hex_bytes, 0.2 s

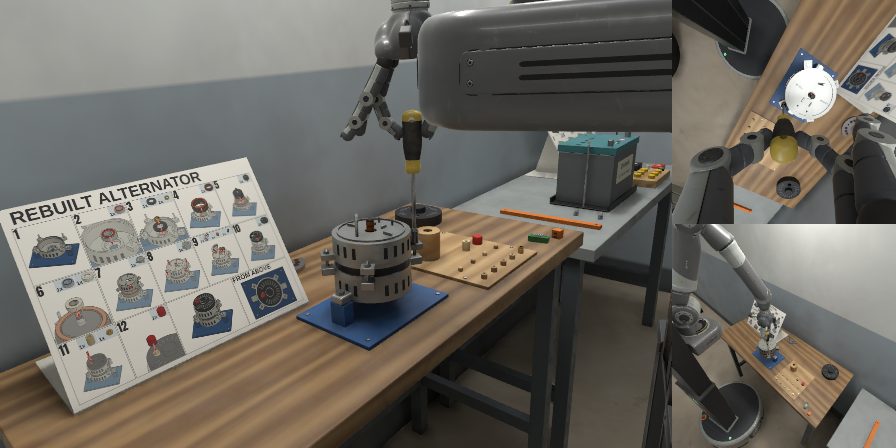R 117 120 847, -1 100 0, -97 0 26, 25, tips 0 -25 174, 30 102 174, 0 23 177, -30 96 176. Base. Camera 433, -2 31 95, 100 7 0

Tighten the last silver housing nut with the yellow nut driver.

7FE8037F3800800800EEE800800800800800800800800800800800800800800800
